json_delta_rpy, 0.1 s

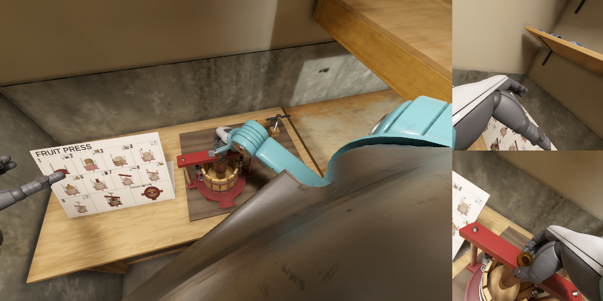R 381 -267 251, 11 20 -97, 89 -45 1, 32, tips 15 21 125, 22 68 126, 5 69 126. L 433 120 490, 55 -77 -32, -81 -59 1, 96, tips 15 12 123, 21 -106 124, 4 -106 125. Base. Head -39 55. Camera 72 -46 802, 44 -36 -82, -63 -77 0

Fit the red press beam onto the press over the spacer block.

{"right": {"position": {"x": 0.5, "y": 0.0, "z": -2.3}, "grip": 0.18, "thumb": {"thumb_x": -2.0, "thumb_y": -16.0, "thumb_z": 7.0}, "index": {"index_x": 1.0, "index_y": 10.0, "index_z": 5.0}, "middle": {"middle_x": 0.0, "middle_y": 6.0, "middle_z": 3.0}}}
